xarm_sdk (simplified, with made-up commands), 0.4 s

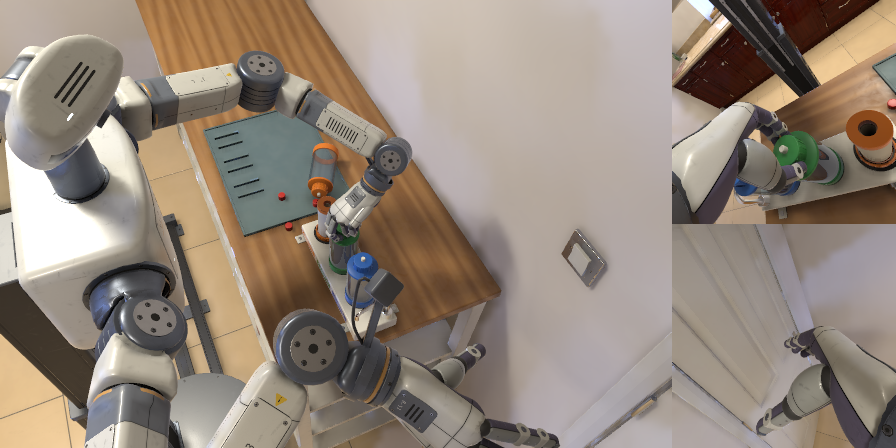R 437 -506 665, 88 0 -48, 6 -99 12, 96, tips 15 -12 123, 21 106 124, 4 106 125, -13 107 122, -28 104 102. L 501 73 183, 0 -1 -100, 98 19 0, 32, tips 25 -23 124, 23 -72 125, 5 -68 124, -10 -43 56, -22 -42 51. Base. Camera 183 -637 1269, 23 54 -81, 93 -37 1
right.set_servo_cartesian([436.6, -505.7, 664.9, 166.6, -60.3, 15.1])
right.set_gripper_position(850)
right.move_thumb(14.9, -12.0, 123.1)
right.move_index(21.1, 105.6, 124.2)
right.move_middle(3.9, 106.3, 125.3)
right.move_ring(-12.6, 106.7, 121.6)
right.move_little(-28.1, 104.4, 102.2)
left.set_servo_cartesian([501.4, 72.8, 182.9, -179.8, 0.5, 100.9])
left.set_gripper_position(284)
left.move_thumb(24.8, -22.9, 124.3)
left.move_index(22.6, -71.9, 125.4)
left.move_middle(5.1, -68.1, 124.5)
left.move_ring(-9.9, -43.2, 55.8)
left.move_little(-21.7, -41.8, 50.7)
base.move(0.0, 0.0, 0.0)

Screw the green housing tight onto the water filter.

right.set_servo_cartesian([435.1, -504.0, 666.1, 166.4, -60.4, 15.3])
left.set_servo_cartesian([500.0, 76.5, 183.8, -179.9, -0.1, 84.9])
left.set_gripper_position(136)
left.move_thumb(12.1, -54.8, 112.9)
left.move_index(21.8, -53.7, 120.3)
left.move_middle(5.6, -59.2, 121.2)
left.move_ring(-10.0, -43.4, 55.7)
left.move_little(-21.0, -41.0, 51.3)
base.move(0.0, 0.1, 0.0)
